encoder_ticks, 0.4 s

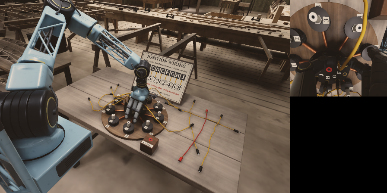R joints -40 64 -62 118 75 55 117, 612 -79 951, -2 0 -100, -100 8 2, 7, tips 0 -17 157, 30 95 177, 0 14 160, -30 95 177. Torso joints 644. Base. Camera -123 -454 1621, 75 35 -56, 46 -88 6
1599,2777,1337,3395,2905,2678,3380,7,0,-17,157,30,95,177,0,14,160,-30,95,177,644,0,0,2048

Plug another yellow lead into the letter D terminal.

1602,2792,1344,3392,2922,2677,3372,0,0,-2,148,30,95,177,0,-12,142,-30,95,177,644,0,0,2048
